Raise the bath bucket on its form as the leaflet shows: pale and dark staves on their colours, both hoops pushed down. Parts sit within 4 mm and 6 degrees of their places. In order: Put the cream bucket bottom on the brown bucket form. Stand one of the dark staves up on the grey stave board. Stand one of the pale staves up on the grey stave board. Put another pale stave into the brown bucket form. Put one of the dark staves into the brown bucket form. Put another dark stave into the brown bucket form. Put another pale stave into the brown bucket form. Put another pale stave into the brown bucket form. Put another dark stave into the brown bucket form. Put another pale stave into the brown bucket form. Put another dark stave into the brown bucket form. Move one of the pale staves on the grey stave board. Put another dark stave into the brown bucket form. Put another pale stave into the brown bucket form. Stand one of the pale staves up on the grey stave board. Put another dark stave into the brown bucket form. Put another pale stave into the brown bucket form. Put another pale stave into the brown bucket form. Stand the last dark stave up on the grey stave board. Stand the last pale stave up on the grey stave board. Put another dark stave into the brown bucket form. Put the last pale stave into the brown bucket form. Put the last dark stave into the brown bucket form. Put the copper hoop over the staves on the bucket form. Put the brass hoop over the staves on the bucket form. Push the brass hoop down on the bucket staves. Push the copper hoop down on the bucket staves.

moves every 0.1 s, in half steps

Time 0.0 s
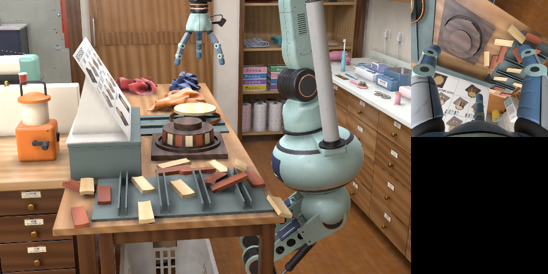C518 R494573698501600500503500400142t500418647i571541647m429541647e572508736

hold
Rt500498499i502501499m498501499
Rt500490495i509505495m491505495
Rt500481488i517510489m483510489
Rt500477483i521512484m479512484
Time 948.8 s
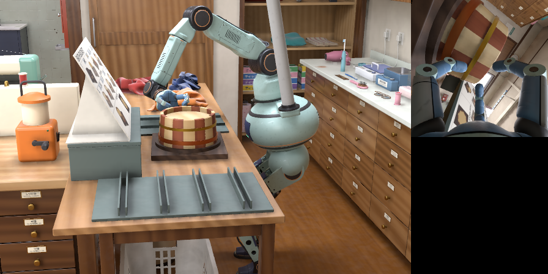C518 R473628743540509409504400492054t500466636i531518637m469517637e491552825

hold
Rt500498502i501500501
Rt500499501
Rt500500499
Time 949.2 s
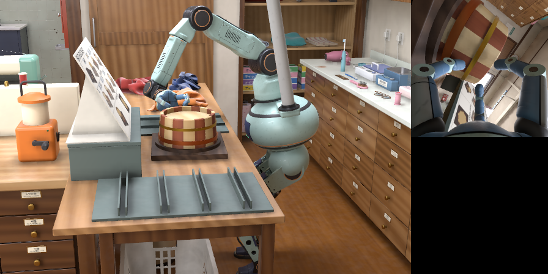C518 R473628743540509409504400492058t500463639i532519639m468518638e491552825

Rt500500499
Rt500499500
Rt500499501
hold
Rt500502498i498499497m502499498
R498500500505504495500t500504499i496498499m504498499
R496500501510508490500t500502498i499499498m501499498
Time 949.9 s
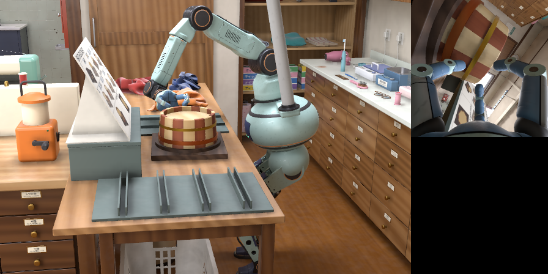C518 R472629743539510408503400490054t500465637i530518637m470517637e492551825

R494500501513514485500t500502500i497498499m503498499
R492500500517518482500t500505498i493496497m507496497
R492500500518518478500t500499500i501501500m499501500
R492500500518518478500
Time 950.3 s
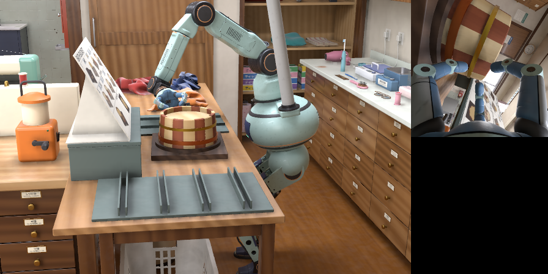C518 R471629743530516406488403479045t500468636i526515635m474515635e494547827

R492500502516518478500
R490498502516518477500t500499500i502501500
R490500500515518475500
R492500500514518477500
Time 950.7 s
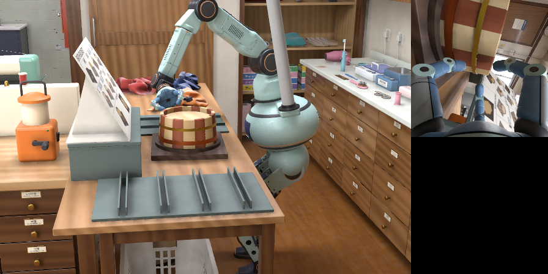C518 R468629743520523405467410471054t500465636i530517636m470517636e497542828

R494502499512516479500
R495502497509512484500
R500500492504508491500
R504500489
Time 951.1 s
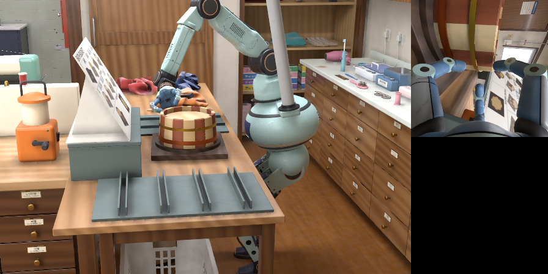C518 R467630742515527405454417469054t500465636i530517636m470517636e499540828

R502500491
R501502496
R502502498
hold
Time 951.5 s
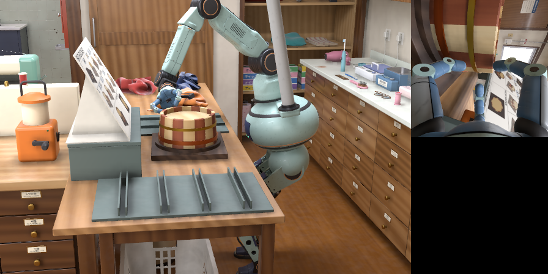C518 R468630741514527405454417469054t500465636i530517636m470517636e499540827

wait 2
R500498500
R502496498
R503496495
R503498493
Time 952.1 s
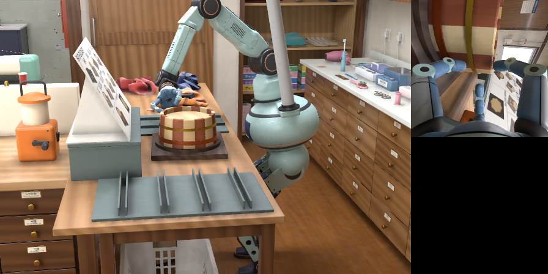C518 R468629740514527405454417469054t500465636i530517636m470517636e500540827

R503500493
R503500493
R503500493
R501500494
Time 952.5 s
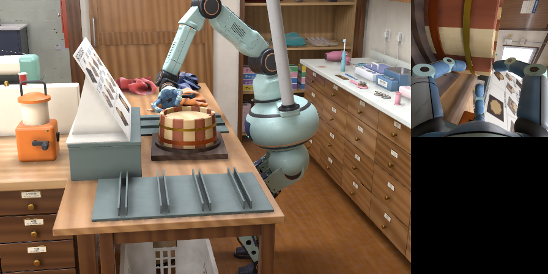C518 R469629739514527405454417469054t500465636i530517636m470517636e500540826

R500500500
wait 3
Rt500500499
hold
Rt500501500
Rt500500501
R500500498
R501500496
hold
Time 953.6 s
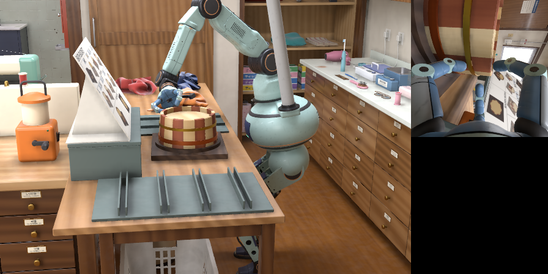C518 R469629739514527405454417469053t500466636i530517636m470517636e500540826

R501500496
Rt500499501
R501500496500500500500
hold
Rt500499500i498499497m502499497
R503500493t500505497i496497496m504498496
R504500489i496498497m504498497
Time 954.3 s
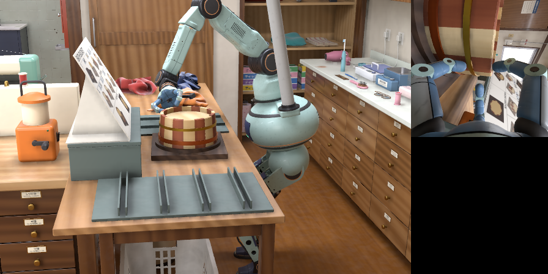C518 R469629738514528405454417469050t500466635i528516634m472516634e500540826

R504500489i496498499m504498499
Rt500500501i499499499m501499499
Rt500501502i495496498m504497498
Rt500505500i491494495m508495495
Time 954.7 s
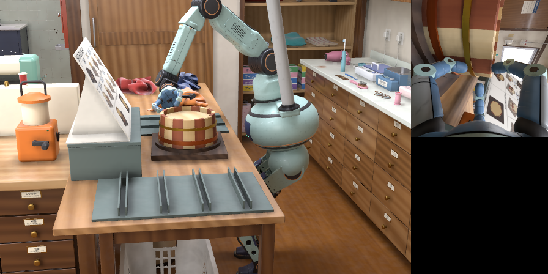C518 R469629738514528405454417469046t500468633i527516633m475514632e500540826

Rt500508499i488492494m510494495
Ri489492494
R503500493t500510495i487490493m506497498
Rt500515493i481486489m509495496
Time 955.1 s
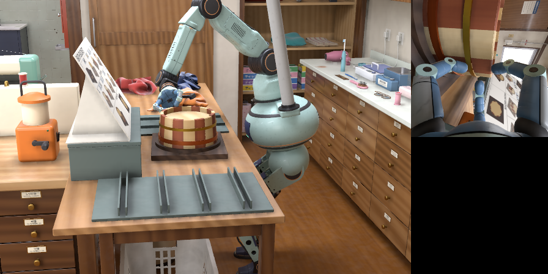C518 R469629738514528405455417469038t500468633i526517632m485509627e500540826

Rt500517491i479485486m510495494
Rt500517491i478484486m508495495
Ri478483486m504498498
Ri478484486m501499501
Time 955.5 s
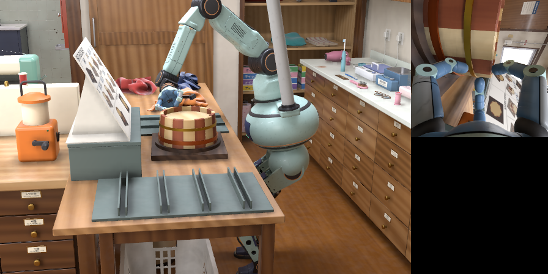C518 R469629738515528405455416469029t500470633i525518632m494503623e500540826

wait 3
R500496492
hold
R501494494
hold
R501494494
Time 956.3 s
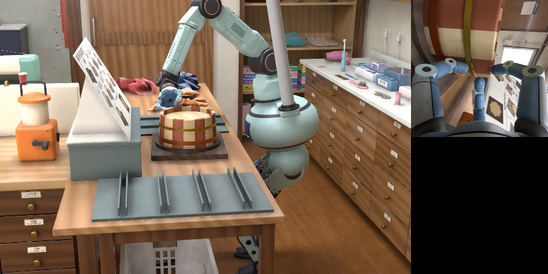C518 R469629738514528405455416469029t500469633i523518632m494503624e500540826

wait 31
R501496494
hold
hold
hold
hold
R501498494
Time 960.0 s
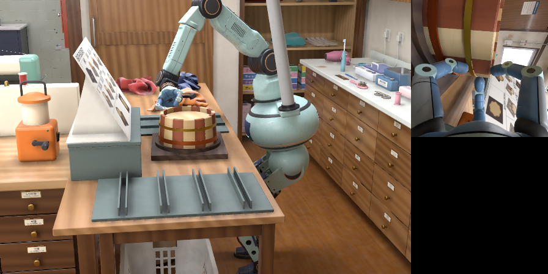C518 R469629738515528405455416469028t500470633i522517632m494503624e501540826

R501500494
R501502494
R501502494
R501502494
hold
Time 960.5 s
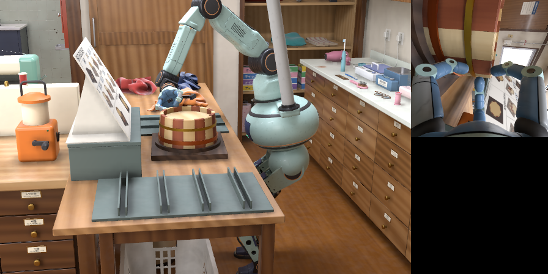C518 R469629738515527405455416469027t500471632i522518632m494503624e500540826

hold
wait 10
R499500494t500511494i486486490m496502502
R499498494t500508496i489488493m493504504
R499496494t500506497i492490495m491505505
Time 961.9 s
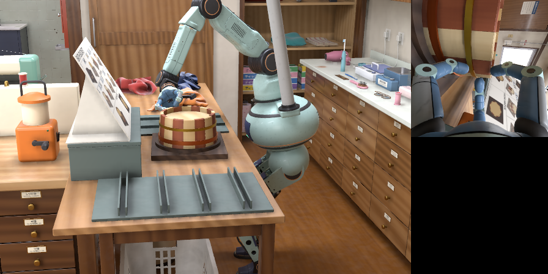C518 R469629738515527405455416469030t500470632i522517632m490506626e500540826

R501494494t500505498i494491497m492505505
R501492494t500504498i495493497m494504503
R501492496t500504499i496494498m496503502
Ri497496498m497502501
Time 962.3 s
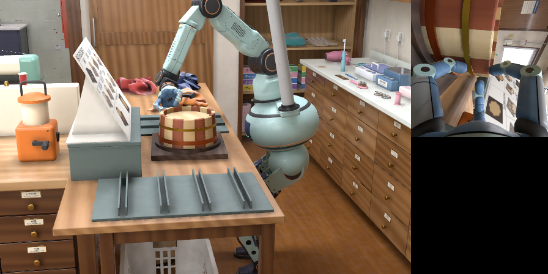C518 R469628738514528405455417469037t500467633i521514632m483510630e501539826

Rt500505499m497501501
Ri498497499
hold
Ri499497499m499501501
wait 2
R503494495t500505499
Ri499498499
hold
R505492495
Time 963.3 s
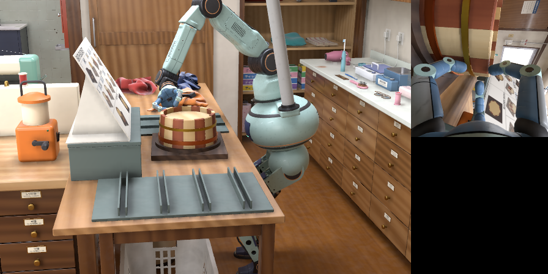C518 R469628738514528405455417469039t500467633i522513632m480512631e501539826

hold
hold
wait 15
R505496495t500505499i500499501m498501501
R505500495t500502502i505502504m494503504
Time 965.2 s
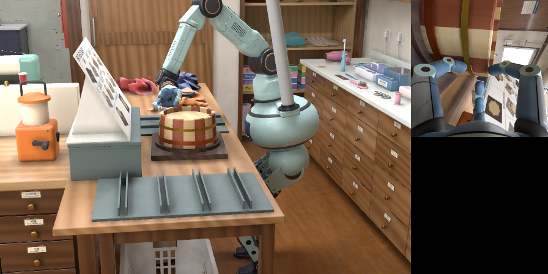C518 R469628738514528405455416469039t500466634i521513632m480512632e501539826

R503502495t500498505i510505507m489506507
R503504495t500498503i508504503m492505503
R500504500t500489510i510506509m490506509
R497504507t500491507i506503505m494504505
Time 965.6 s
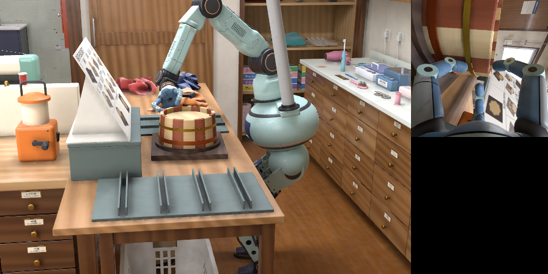C518 R469628739514528405455417469054t500467636i531518639m469518638e501539826

R493500516t500482509i514508508m486508508
R493498518t500475505i516509505m484509505
R495498515t500482503i514508503
Rt500492502
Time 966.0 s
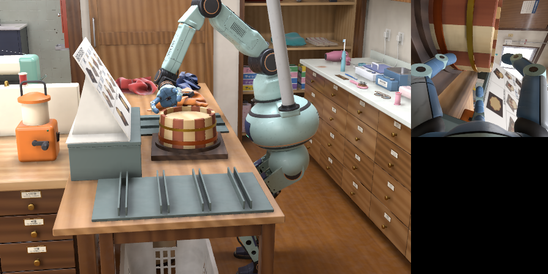C518 R468628742514528405454417469096t500443645i548528647m452527647e500539828

R498500500t500500501
Rt500501501
Rt500496500i504503500m495503500
R498496509t500495500
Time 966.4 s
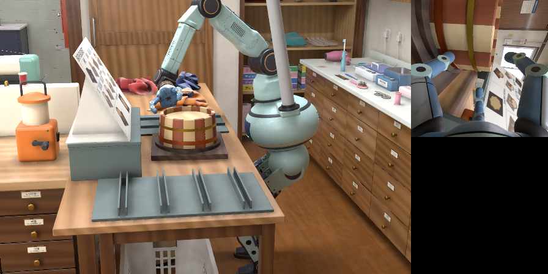C518 R467628742514527405454417469102t500441647i551530647m449529647e500539828

R497490517502498502500
R501488518508492511500
R509488513516486519500i501500500
R515490505524480528500
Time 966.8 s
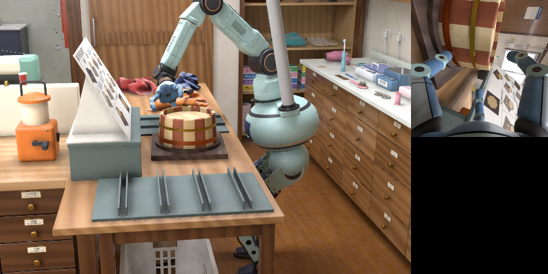C518 R468626745517534408462416462109t500437647i554532647m446531647e503536831

R520490498525476534500
R522492496526476538500
R524494495524476540500
R526494497522476540500
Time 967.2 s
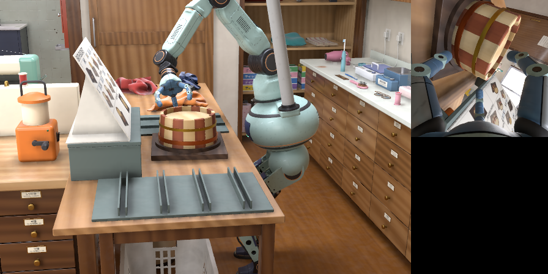C518 R472625745520555419494418442110t500437647i554531647m446531647e511529831

R526494497520476541500
R526492495518476541500
R526494495516474542500
R519500492514468542500
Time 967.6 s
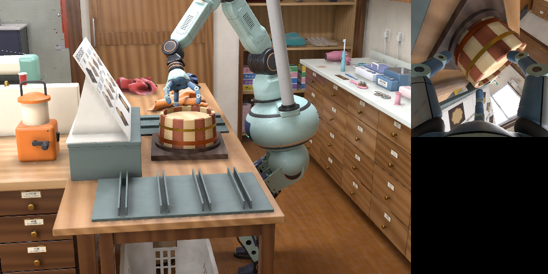C518 R478624745514571431530431434110t500437647i554531647m446531647e519523831

R514504489512464542500
R510508488508460541500
R508510488504456540500
R506512489500454541500
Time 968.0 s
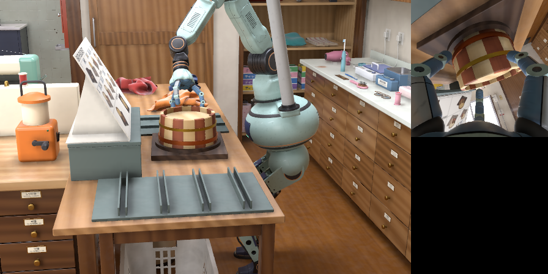C518 R480626743510579439567450446110t500437647i554531647m446531647e521522829

R506512489496458540500
R506512489494464532500
R504512487496474523500
R502514487498484513500
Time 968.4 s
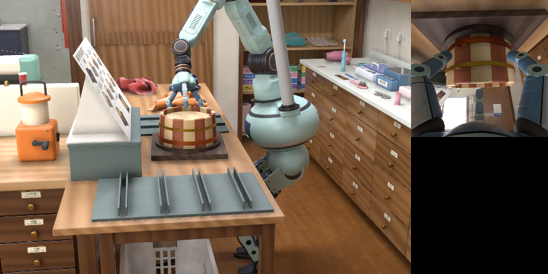C518 R481629740508579439589468469110t500437647i554531647m446531647e521523827

R502514489
R500510492498500500500
R501506494
hold
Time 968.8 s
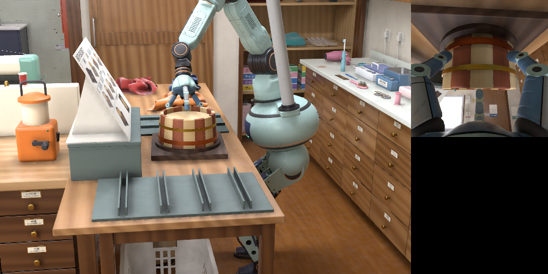C518 R481631738508579439591469471110t500437647i554531647m446531647e520524826

hold
hold
R499488506
R500474510502502500500
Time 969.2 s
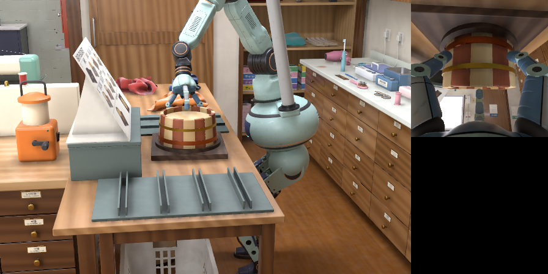C518 R481630739507579439591469471110t500437647i554531647m446531647e520524826

R499460515506508499500
R499452515510514498500t500507500i495497500m504498500
R500454510520526496500t500513500i490494500m510495500
R501456506529540494500i490494500m510494500
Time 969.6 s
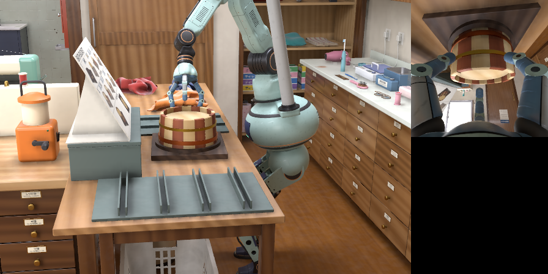C518 R481620742501585447584471454094t500446647i548528647m452528647e526519831

R500458502531548492500t500507500i490494500m510494500
R498458502530550488500t500503500i490494497m510494498
R499458504531550484500t500503500i490494494m510494494
R499460504529548482500t500505500i496498498m507496495
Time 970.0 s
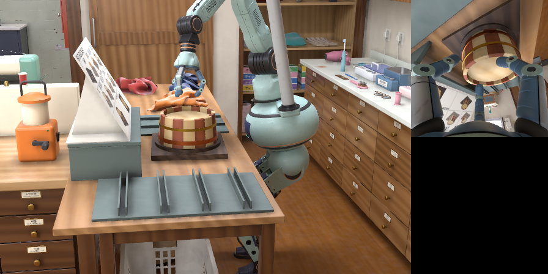C518 R481611743494595469559478422071t500452647i535520643m464521643e530518829

R498460502529548480500t500511493i496498496m504497495
R496464503524546479500t500506499i492496497m507496498
R498474502517536482500t500503498i498499497m501499498
R500484502510520488500t500504499i497498499m504498499
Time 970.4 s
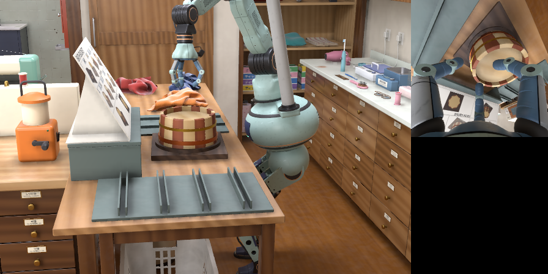C518 R481604744501599486530486406058t500460643i531518640m469518640e528521823

R500492500505508495500t500513496i490494497m511494496
Rt500502498i500500499m500501500
Rt500497498i504502500m495503500
Ri507504501
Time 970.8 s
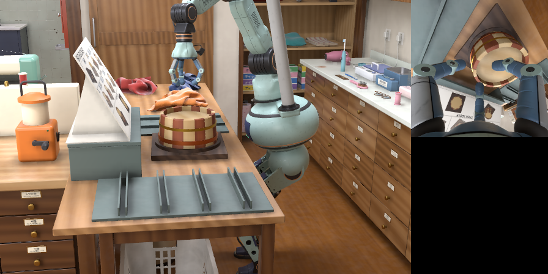C518 R481604744501599486529487405055t500463641i530517639m470518639e528521823

Rt500498499m496502501
B500501500
B499503500
B498506500
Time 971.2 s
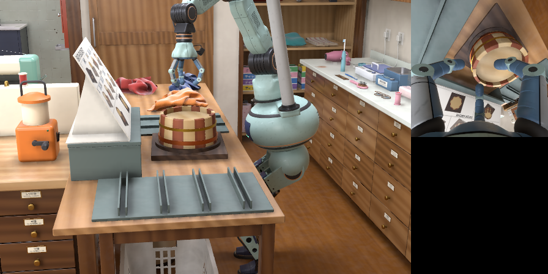C518 R481604743501599486529487405059t500462640i532519639m467519640e528521822

B498509500
B497511500
B496513500
B496515500
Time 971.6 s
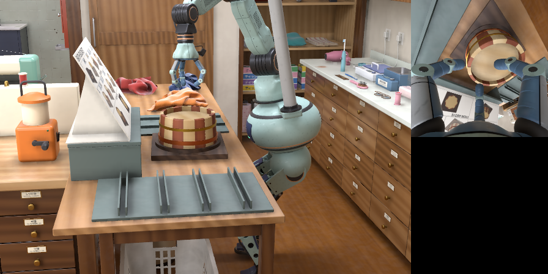C518 R482604738501599486529487405059t500462640i532519639m467519640e529521818

R502500500 B495518501
B494520501
B494522500
B493524500
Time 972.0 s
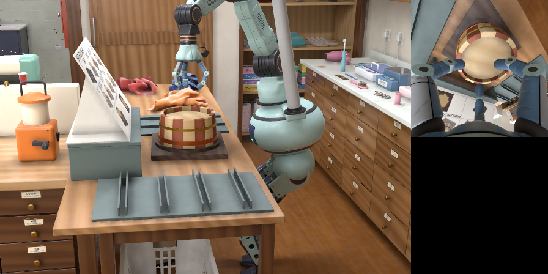C518 R485604729501599486529487405059t500462640i532519639m467519640e531521809

B493526500
B492528500
B492529500
B491531501
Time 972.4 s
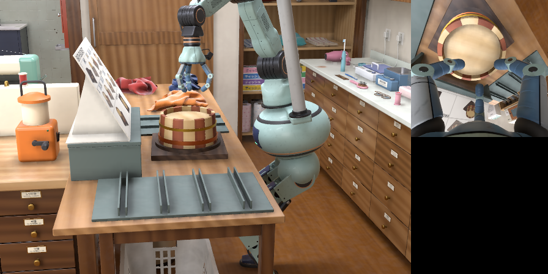C518 R489604717501599486529487405059t500462640i532519639m467519640e535521797

B491532501
B491534501
B490535500
B490537500
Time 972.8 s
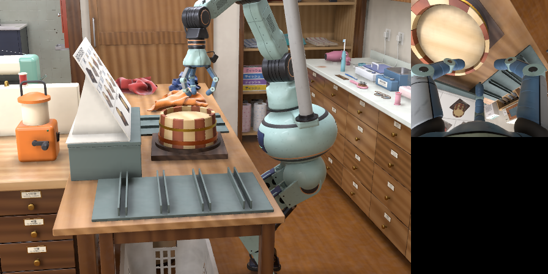C518 R493604702501599486530487405059t500462640i532519639m467519640e539521783

B489538500
B489538501
B489539501
B489539501
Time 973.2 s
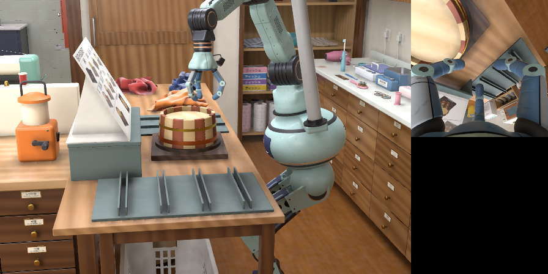C518 R498604685501599486530487406059t500462640i532519639m467519640e544521766

B489540500
B489540500
B489540500
B489541501
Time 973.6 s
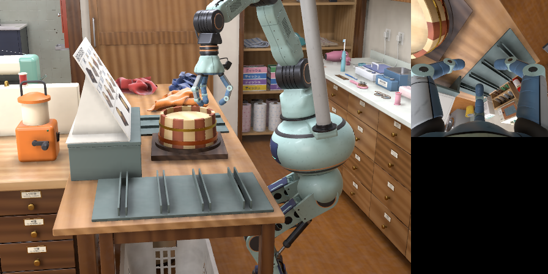C518 R503604668501599486530487406059t500462640i532519639m467519640e549521749

B489540501
B488540501
B489539500
B489539500
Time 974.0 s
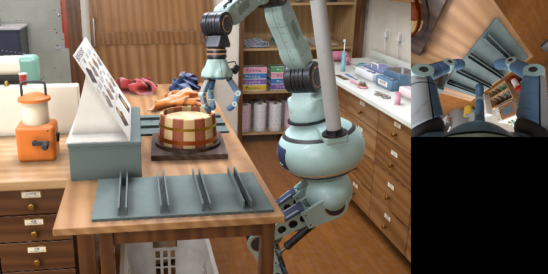C518 R509604650501599486530487406059t500462640i532519639m467519640e554521731

B489538501
B490537501
B490536500
B490535500
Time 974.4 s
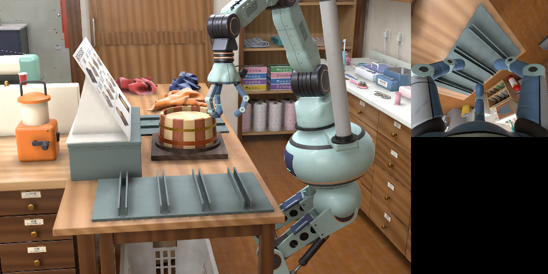C518 R513604634502599486530487406059t500462640i532519639m467519640e559521715

B490534501
B491533501
B492531500
B492529500
